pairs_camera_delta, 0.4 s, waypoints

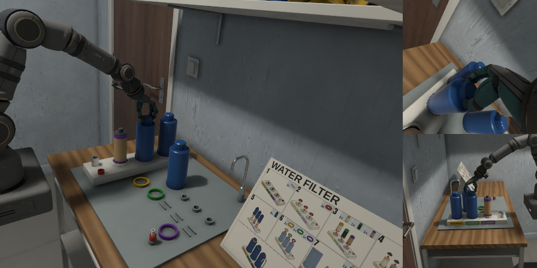R -221 -61 1073, -12 91 39, 74 -17 65, 31, tips 1 18 103, 22 60 105, 7 64 106. Base. Camera 608, 12 -91 -39

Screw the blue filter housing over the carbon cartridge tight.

position x=+2 y=+1 z=-2 rotation rx=-1.1 ry=+7.5 rz=+3.1 grip=-15 thumb thumb_x=+22 thumb_y=+32 thumb_z=-12 index index_x=-4 index_y=-13 index_z=-4 middle middle_x=-3 middle_y=-20 middle_z=-7 | base forward=+0 left=+1 turn_left=+0.0
